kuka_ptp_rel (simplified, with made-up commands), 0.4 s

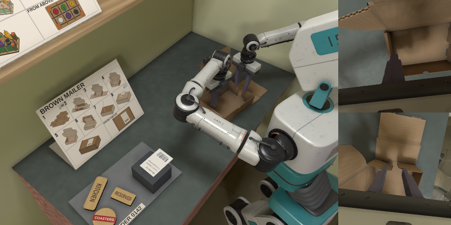R joints 116 24 -119 91 -66 73 -40, 486 -117 78, 0 1 -100, -99 -13 0, 43. L joints 100 25 -92 94 -81 91 -105, 460 85 99, 1 0 -100, 11 -99 0, 0. Torso joints 271. Base. Camera -247 830 1130, 56 -39 -74, -58 -82 0

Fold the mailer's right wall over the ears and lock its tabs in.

R: PTP_REL {A1 0.32, A2 0.21, A3 0.23, A4 0.01, A5 0.22, A6 0.42, A7 -0.16}
R: GRIP(48.8)
L: PTP_REL {A1 -1.82, A2 2.14, A3 -0.98, A4 2.02, A5 -1.91, A6 -1.58, A7 -0.28}
